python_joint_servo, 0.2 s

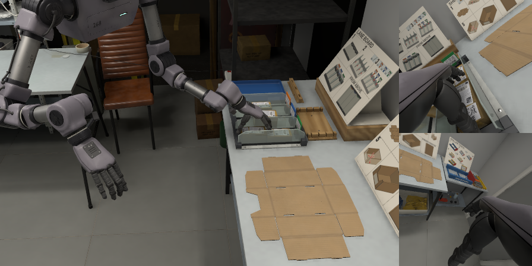R joints -2 40 120 31 -75 19, 468 -407 270, 0 0 -100, 100 0 0, 96, tips 15 -12 123, 26 105 124, 5 106 125, -16 106 122, -40 102 103. L joints 8 -3 72 -34 -52 55, 522 307 51, 6 0 -100, -76 -65 -5, 96, tips 12 19 120, 27 -118 119, 5 -115 124, -17 -115 119, -40 -102 103. Torso joints 612. Base. Camera 1181 -862 1016, -51 62 -59, 78 62 -2
right.servo_j([-0.037, 0.703, 2.094, 0.544, -1.317, 0.339])
right.gripper.move(0.096)
right.move_thumb(0.015, -0.012, 0.123)
right.move_index(0.026, 0.105, 0.124)
right.move_middle(0.005, 0.106, 0.125)
right.move_ring(-0.016, 0.106, 0.122)
right.move_little(-0.040, 0.102, 0.103)
left.servo_j([0.137, -0.058, 1.257, -0.599, -0.900, 0.968])
left.gripper.move(0.096)
left.move_thumb(0.012, 0.019, 0.120)
left.move_index(0.027, -0.118, 0.119)
left.move_middle(0.005, -0.115, 0.124)
left.move_ring(-0.017, -0.115, 0.119)
left.move_little(-0.040, -0.102, 0.103)
torso.move(0.612)
base.move(0.000, 0.000, 0.000)

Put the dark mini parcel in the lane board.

left.move_thumb(0.012, 0.021, 0.120)
left.move_index(0.027, -0.120, 0.118)
left.move_ring(-0.017, -0.116, 0.119)
left.move_little(-0.040, -0.104, 0.101)
